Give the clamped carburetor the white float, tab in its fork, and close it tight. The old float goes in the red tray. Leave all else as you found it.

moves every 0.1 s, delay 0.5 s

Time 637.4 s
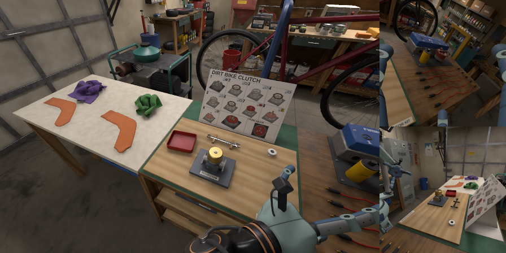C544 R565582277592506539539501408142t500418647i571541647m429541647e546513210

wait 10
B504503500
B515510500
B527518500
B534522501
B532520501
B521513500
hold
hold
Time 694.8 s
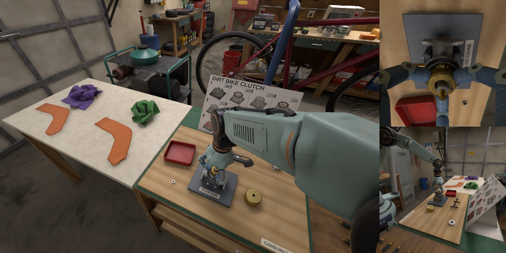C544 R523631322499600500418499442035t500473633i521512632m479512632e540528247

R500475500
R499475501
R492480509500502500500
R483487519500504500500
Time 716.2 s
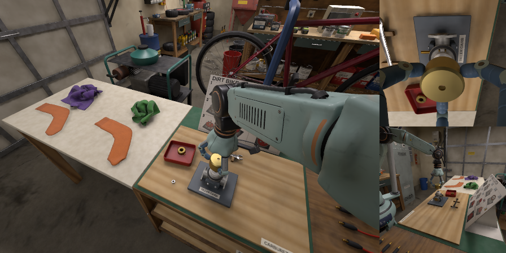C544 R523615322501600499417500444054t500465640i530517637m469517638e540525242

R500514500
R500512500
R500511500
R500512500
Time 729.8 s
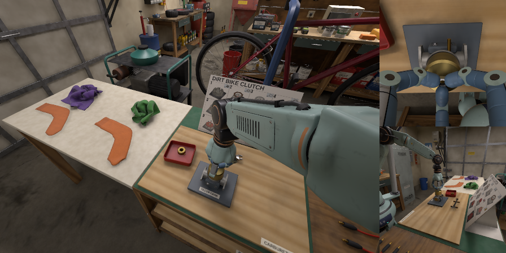C544 R523624322500600500561501421010t500487631i511506631m488506631e540527244

R500500500500445500500i501501501m499501501
R500500500500445500500
R500500500500446499500
R500500500501445499500
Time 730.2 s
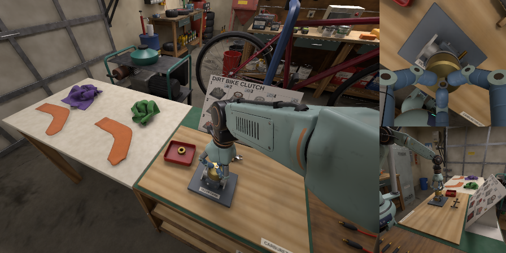C544 R523625322500600501598500478017t500483632i514508632m485507632e540527244

R500500500500446500500
R500500500500445499500
R500500500501445499500
R500500500501446499500
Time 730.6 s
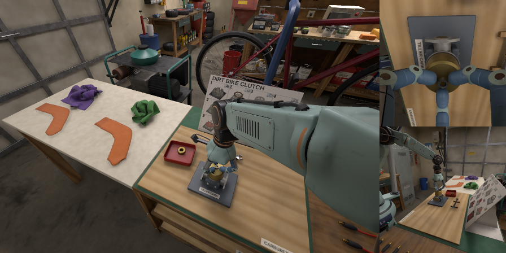C544 R523625322499600500577500564020t500482632i515509632m484508632e540527244

R500500500500447499500
R500500500500446499500
R500500500500446499500
R500500500500446499500
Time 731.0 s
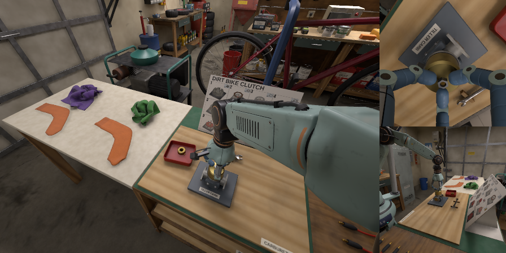C544 R523625322500600500506500600020t500482632i516509632m484509632e540527244

R500500500500445499500
R500500500500446499500
R500500500500445500500
R500500500501446500500
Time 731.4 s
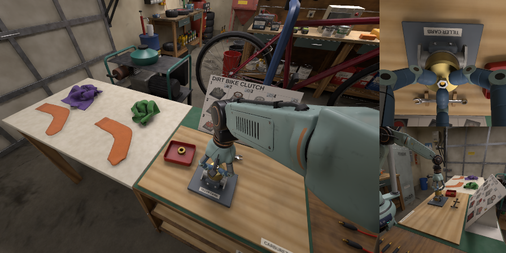C544 R523625322500600501432499573020t500482632i516509632m484509632e540527244

R500500500501445499500
R500500500501445499500
R500500500500448499500
R500500500500468499500
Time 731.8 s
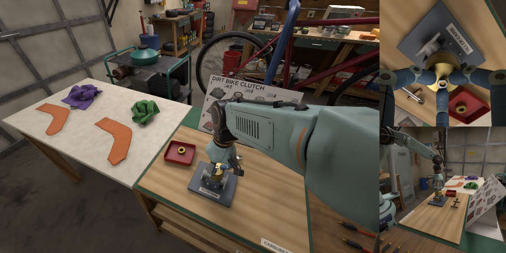C544 R523625322500600500400500501020t500482632i516509632m484509632e540527244

hold
hold
hold
R500500500500502500500t500505500i496498500m504498500
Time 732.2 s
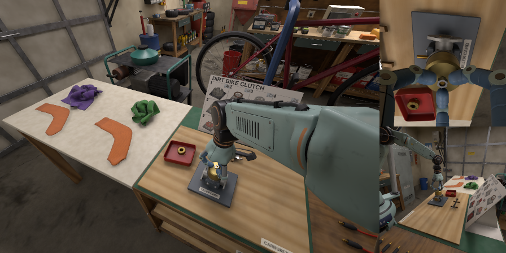C544 R523625322499600501430500428020t500482632i516509632m484509632e540527244

R500500500500504500500
R500500500500504501500t500505500i496498500m504498500
R500500500500507501500t500504500i496498500m504498500
R500500499500524500500t500499500i498499500m504498500
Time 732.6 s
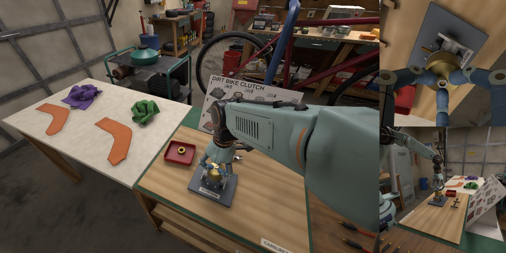C544 R523625322500600500453500412020t500482632i516509632m484509632e540527244

R500501499500543500500t500500499m501500499
R500501500499552501500t500503498i497498497m503498497
R500500500499554501500t500506496i494497495m505496495
R500500500499554501500t500507496i493496495m507496495
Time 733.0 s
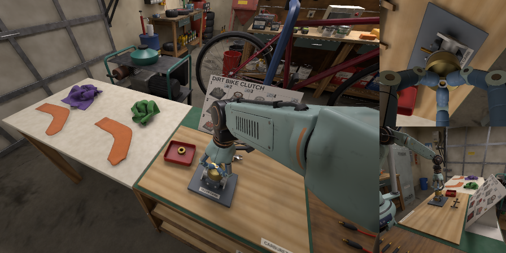C544 R523625322499600500449500414012t500486633i512507632m488507633e540527244

R500500500500554500500
R500500500500554500500t500505497m506496496
R500500500500555501500
R500500500500555501500
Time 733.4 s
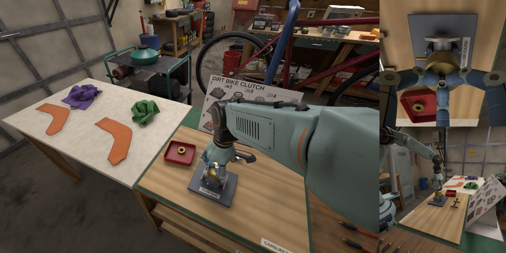C544 R523625322499600500412500452010t500486633i511506633m489507633e540527244

R500500499499554501500
R500500499499554501500
R500500500500553501500
R500500500500554501500
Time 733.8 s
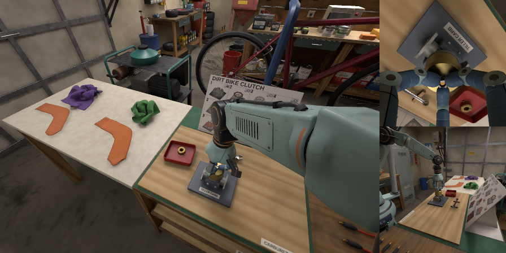C544 R523625322500600500404500529008t500488632i510506632m490506632e540527244

R500500499500554501500
R500500499499554501500
R500499499499554501500
R500500500500554501500
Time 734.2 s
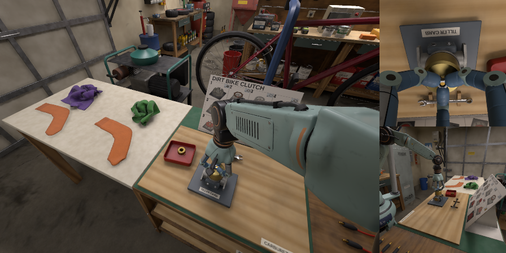C544 R523625322500600500447500585008t500488632i510506632m489506632e540527244

R500500500500554500500
R500500499500553500500
R500500499500554501500
R500500499500553501500
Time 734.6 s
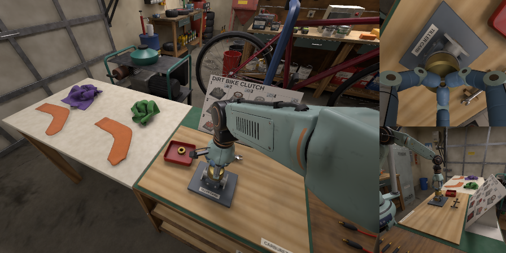C544 R523625322499600500534500594008t500488632i510506632m489506632e540527244

R500500500499554501500
R500500500499555501500m505495496
R500500500500554501500
R500500500500553500500
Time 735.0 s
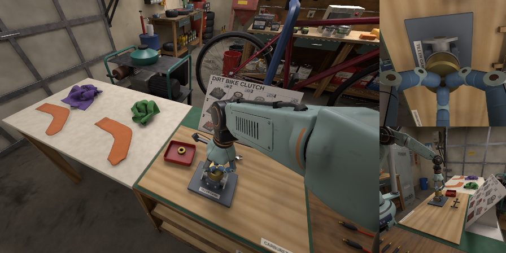C544 R523625322500600500587500549008t500488632i511506632m490506632e540527244

R500500500500550500500t500504498i495497497m504496497
R499500500500530500500t500501499i498499499m502499499
R499499500500505500500t500499500i501500500m499501500
R500500500500477500500t500497500i503502500m497502500
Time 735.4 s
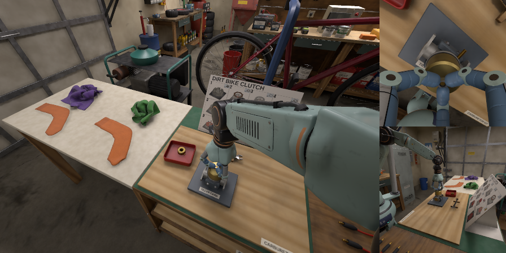C544 R523625322499600500596501472008t500488632i511506632m490506632e540527244

R500500500500456500500t500496500i504502500m496502500
R500500500500447499500
R500500500501446499500t500498500i502501500
R500500500501446500500t500499500i501501500m498501500
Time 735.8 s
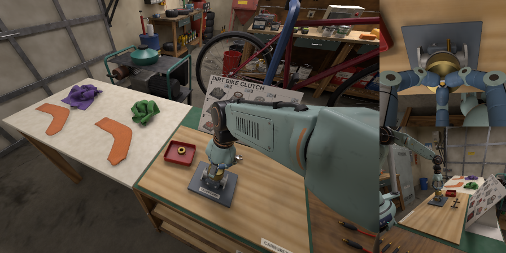C544 R523625322500600501550501414009t500487632i511506632m489506632e540527244

R500500500500446499500t500499500i501501500
R500500500500445499500
R500500500500445499500
R500500500500445500500
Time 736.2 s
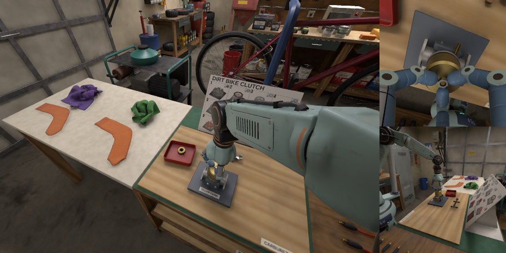C544 R523625322500600500588500452017t500483633i515508632m486508632e540527244

R500500500500445500500
R500500500501445499500
R500500500501445499500
R500500500500446499500
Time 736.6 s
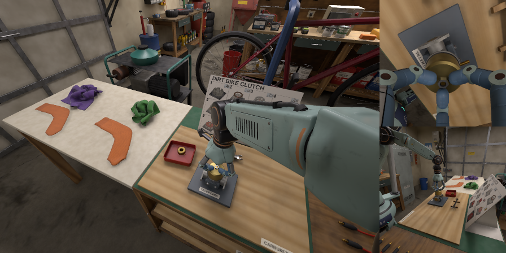C544 R523625322500600500596500529020t500482632i516509632m484509632e540527244

R500500500500446499500
R500500500500446499500
R500500500500447499500
R500500500500445500500
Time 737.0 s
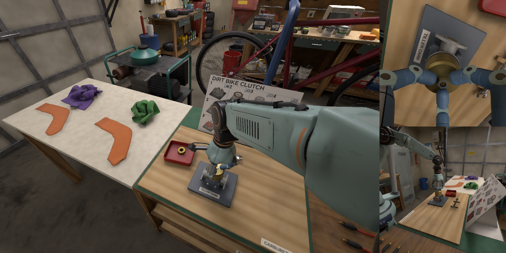C544 R523625322500600500544500590021t500482632i516509633m484509632e540527244

R500500500500446500500
R500500500501446499500
R500500500501446499500
R500500500500445499500
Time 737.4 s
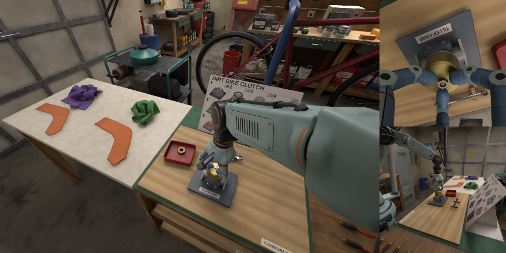C544 R523625322500600500466500594021t500482632i516509633m484509632e540527244

R500500500500445499500
R500500500501446499500
R500500500501446500500
R500500500500445499500
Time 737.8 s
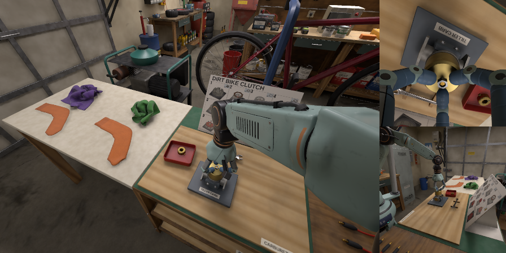C544 R523625322500600500408499540021t500482632i516509633m484509632e540527244

R500500500500449499500
R500500500500468500500
R500500500500488500500
hold
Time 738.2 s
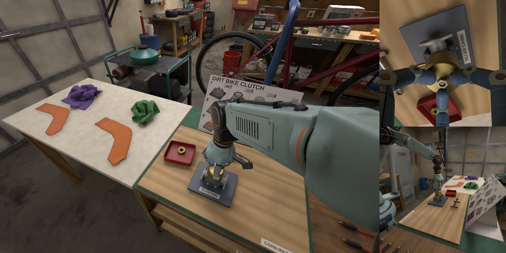C544 R523625322500600500408500461021t500482632i516509633m484509632e540527244

hold
R500500500500496500500t500505500i496498500m504498500
R500500500500493500500
Rt500505500i496498500m504498500
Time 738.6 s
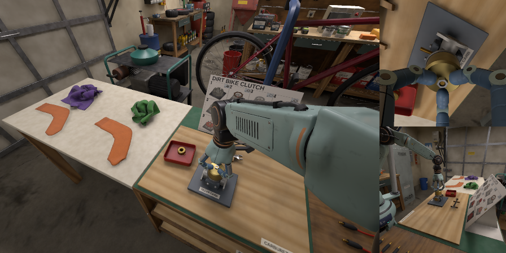C544 R523625322499600500453500412021t500482632i516509633m484509632e540527244

R500500500500503500500t500504500i496497500m504498500
R500500500500522500500t500499500i496497500m504498500
R500500499500541501500i500500499m502499500
R500500499500550501500t500502498i497499497m502498498
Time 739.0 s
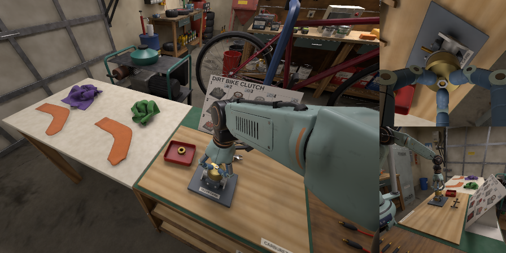C544 R523625322500600500456500410019t500483632i515509633m485509632e540527244

R500501500500551500500t500506497i494498496m504497496
R500501500499551500500t500508496i493497496m506496495
R500500500499551501500t500506497
R500500500500552501500
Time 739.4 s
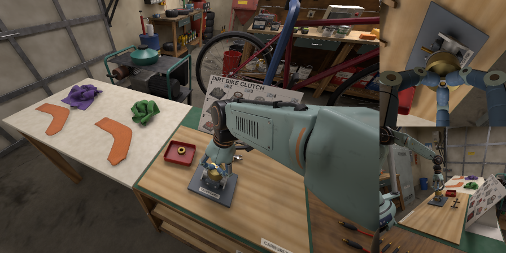C544 R523625322500600500448500415010t500487633i512506633m489507633e540527244

R500500500500552501500i495496496m506496495
R500500500500551501500
R500500500499550501500
R500500500499552501500
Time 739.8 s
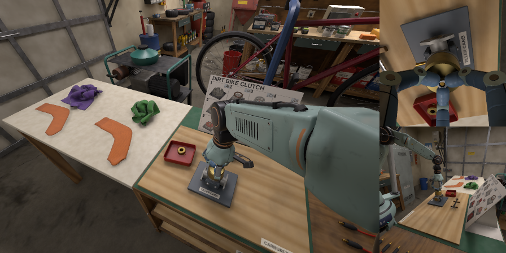C544 R523625322500600500404500473009t500487632i510506632m489506632e540527244

R500500500500551500500
R500500499500551500500
R500500499500552501500
R500500500500552501500
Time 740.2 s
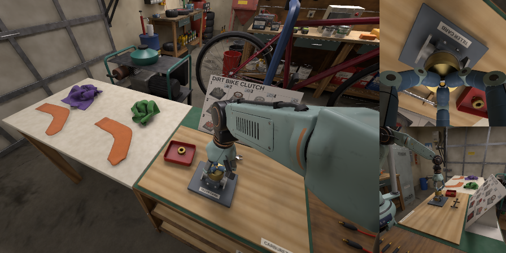C544 R523625322499600501412499547008t500488632i510506632m489506632e540527244

R500500500500552501500
R500500500500551501500
R500500499499551501500m505494496
R500500499499552501500
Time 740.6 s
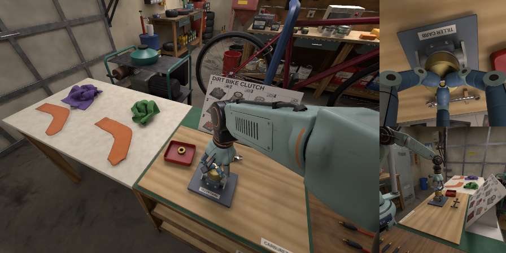C544 R523625322500600500470500595008t500488632i510506632m489507632e540527244

R500500500500551501500
R500499499500551500500
R500499499500551500500
R500500500500552501500
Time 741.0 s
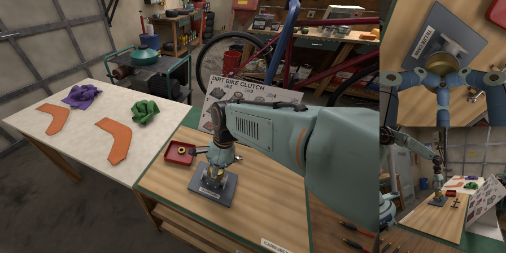C544 R523625322500600501544500590008t500488632i510506632m490507632e540527244

R500500499500551501500
R500500499500551501500
R499500500499552501500
R500500500499551501500
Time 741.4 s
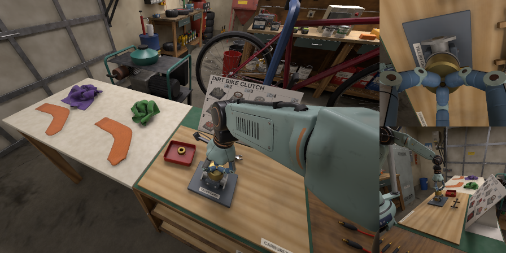C544 R523625322500600500594500534008t500488632i511506632m489506632e540527244

R500500500500548500500t500504497i495497497m504497497
R500500500500528500500t500501499i498499499m502499499
R499500500500504500500t500499500i501501500m499500500
R500500500500477500500t500497500i503502500m497501500
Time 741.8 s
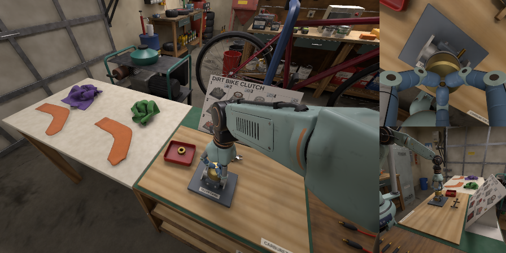C544 R523625322499600501591501459008t500488633i511506632m489506632e540527244

R500500500500456499500t500495500i504502500m496502500
R500500500501447499500
R500500500501446499500
R500500500500446499500m499501500
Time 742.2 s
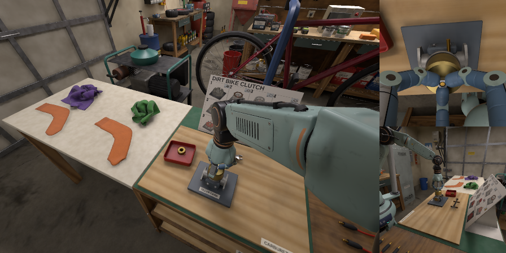C544 R523625322499600500550501413009t500487633i511506632m489506632e540527244

R500500500500445499500
R500500500500446500500i501501500
R500500500500447500500
R500500500501445499500
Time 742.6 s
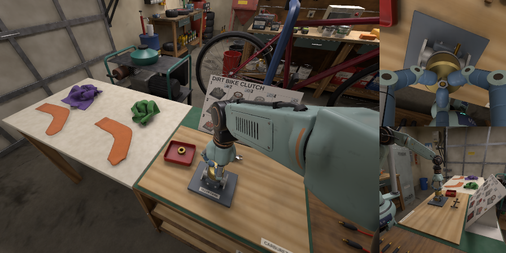C544 R523625322500600500587501451018t500482633i514508632m486508632e540527244

R500500500501445499500
R500500500500446499500
R500500500500446499500
R500500500500446499500
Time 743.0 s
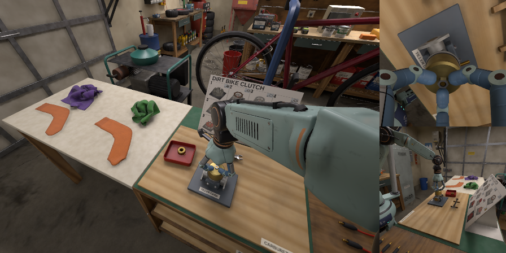C544 R523625322500600500596500529020t500482633i515509632m485509632e540527244

R500500500500446499500
R500500500500446500500
R500500500500446500500
R500500500501445499500
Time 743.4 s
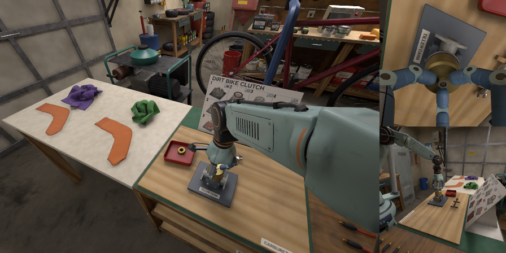C544 R523625322500600501544500590020t500482633i516509632m485509632e540527244

R500500500501446499500
R500500500500445499500
R500500500500446499500
R500500500500446499500
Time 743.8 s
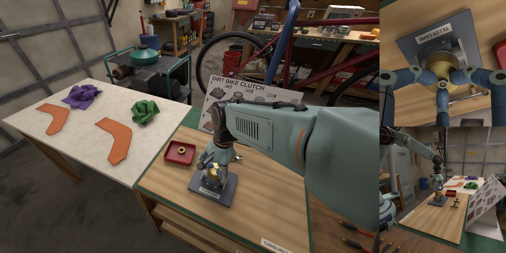C544 R523625322500600500467500594020t500482633i516509632m485509632e540527244

R500500500501446499500m499501501
R500500500501446499500
R500500500500445499500
R500500500500446499500
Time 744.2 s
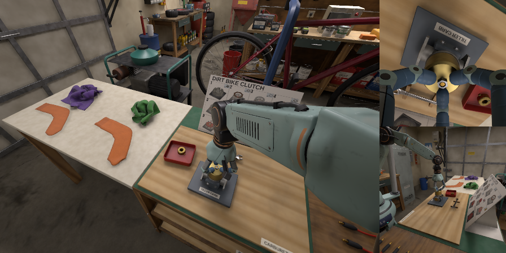C544 R523625322500600500408499540020t500482633i516509632m485509632e540527244

R500500500500449500500
R500500500500468500500
hold
hold
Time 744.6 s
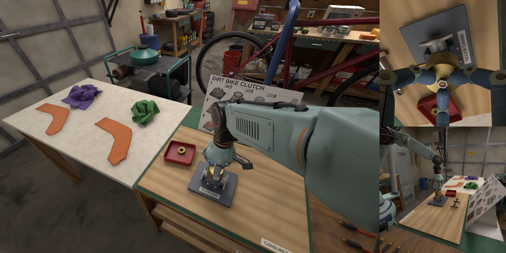C544 R523625322500600501408500461021t500481633i516509632m484509633e540527244

R500500500500500500500
hold
hold
R500500500500495500500t500505500i496498500m505497500
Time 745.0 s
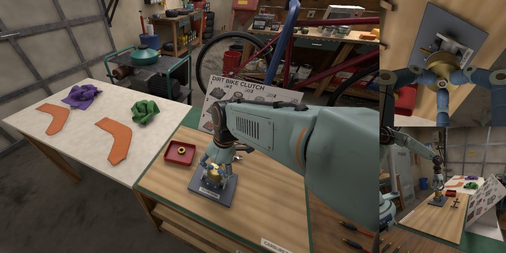C544 R523625322499600500452500412021t500481633i516509632m484509633e540527244

R500500500500490500500
Rt500505500i496498500m505497500
R500500500500502500500t500504500i496497500m505497500
R500500500500522500500t500499499i496497500m501499499
R500500500500541500500t500500499i500499500m501499499
R500501500500550501500t500503498i497499497m504497497
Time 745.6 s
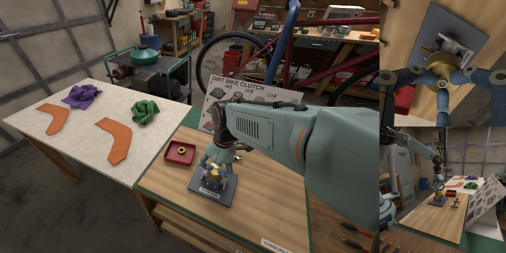C544 R523625322500600500456500410019t500483633i515509632m485509633e540527244

R500501500500552501500t500506497i495498495m507495495
R500500500499552501500t500506497i493497495m508495494
R500500500499552501500
R500500500500551500500m507495495
